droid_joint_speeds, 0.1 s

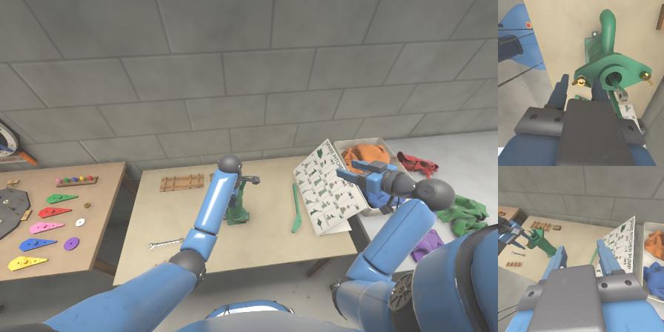R joints 48 7 130 57 -101 -41, 475 -376 509, 79 36 -50, 42 -91 0, 60. L joints -25 24 85 0 -108 101, 527 5 294, 0 0 -100, 97 -25 0, 46. Torso joints 823. Base. Camera 106 -9 1024, 63 -7 -78, -11 -99 0

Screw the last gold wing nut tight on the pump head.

[0.00, 0.00, 0.00, 0.00, 0.00, 0.00, 0.37, 0.00, 0.01, -0.02, 0.00, 0.01, 2.10, 0.51, 0.000, 0.000, 0.000, 0.00]
